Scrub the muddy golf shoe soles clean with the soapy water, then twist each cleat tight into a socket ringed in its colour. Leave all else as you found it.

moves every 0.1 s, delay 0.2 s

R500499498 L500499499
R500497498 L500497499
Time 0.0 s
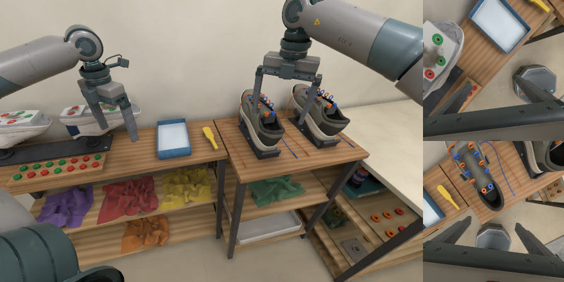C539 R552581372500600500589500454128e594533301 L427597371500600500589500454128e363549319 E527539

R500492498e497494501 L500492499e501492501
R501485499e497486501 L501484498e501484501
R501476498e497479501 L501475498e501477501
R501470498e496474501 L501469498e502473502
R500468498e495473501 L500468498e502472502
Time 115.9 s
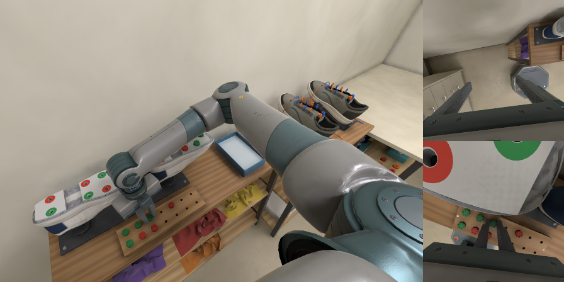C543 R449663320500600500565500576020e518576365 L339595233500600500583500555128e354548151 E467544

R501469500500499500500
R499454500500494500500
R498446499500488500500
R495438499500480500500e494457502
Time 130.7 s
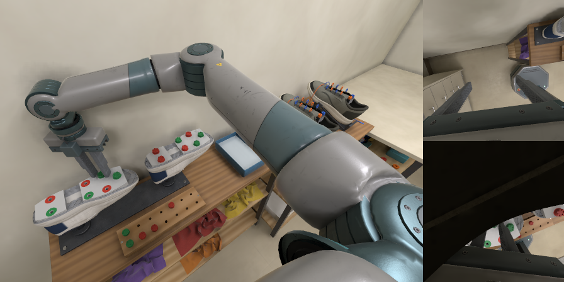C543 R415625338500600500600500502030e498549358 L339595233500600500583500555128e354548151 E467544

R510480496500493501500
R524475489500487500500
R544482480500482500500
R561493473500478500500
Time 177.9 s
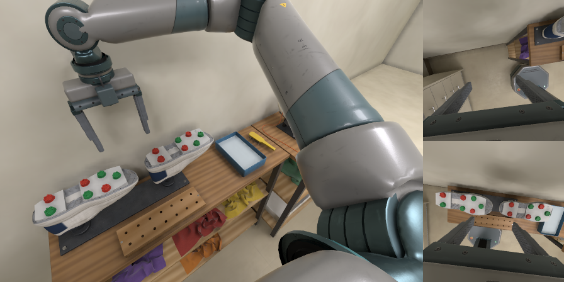C543 R446590337499600501582500557122e528519363 L339595233500600500583500555128e354548151 E467544

R523497470
R514498481
hold
R503499497
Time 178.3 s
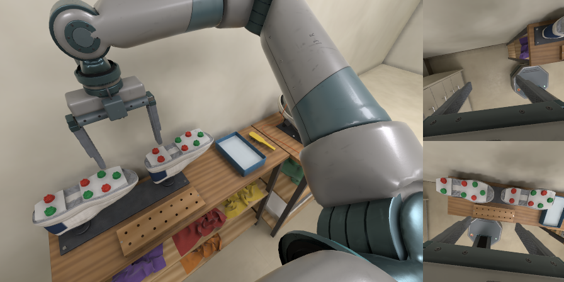C543 R454589326499600501582500557128e531516362 L339595233500600500583500555128e354548152 E467544

hold
hold
hold
hold
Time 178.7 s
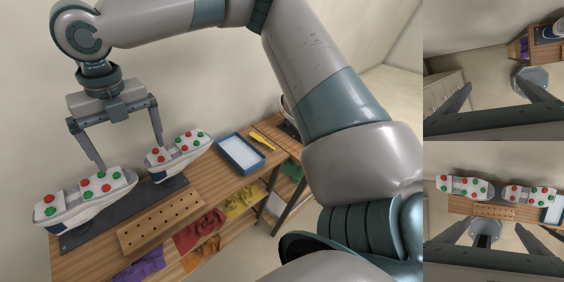C543 R454589326500600500582500557128e531516362 L339595233500600500583500555128e354548151 E467544

hold
hold
hold
hold
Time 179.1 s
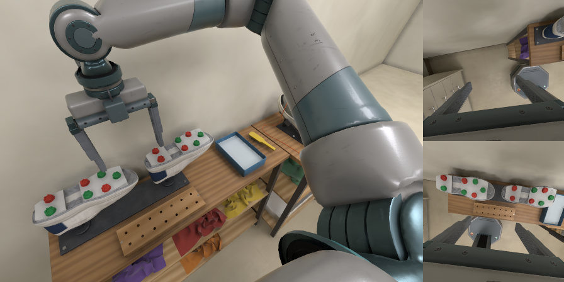C543 R454589326500600500582500557128e531516362 L339595233500600500583500555128e354548151 E467544

hold
hold
hold
hold
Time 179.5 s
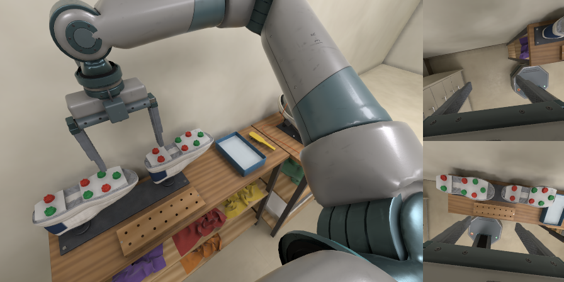C543 R454589326500600500582500557128e531516362 L339595233500600500583500555128e354548151 E467544

hold
hold
hold
hold
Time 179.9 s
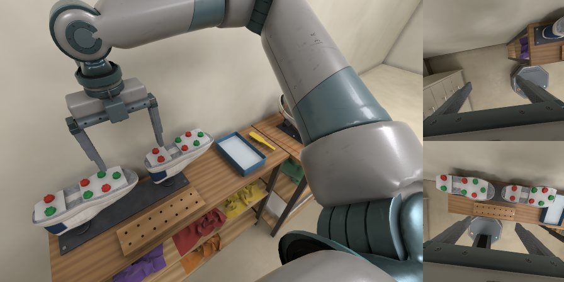C543 R454589326500600500582500557128e531516362 L339595233500600500583500555128e354548151 E467544

done
